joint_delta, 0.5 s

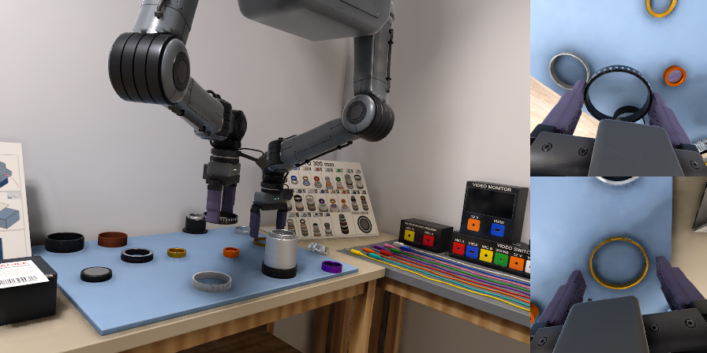R joints -20 -10 -2 91 31 -69 -30, 281 -209 47, 0 0 -100, -2 -100 0, 94. L joints -17 25 -51 115 -8 -85 96, 158 69 144, 0 1 -100, 54 -84 -1, 82. Torso joints 761. Base. Camera -604 655 334, 73 -68 -10, -68 -73 9

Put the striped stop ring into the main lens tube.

L645443197422641472765487 B500500500
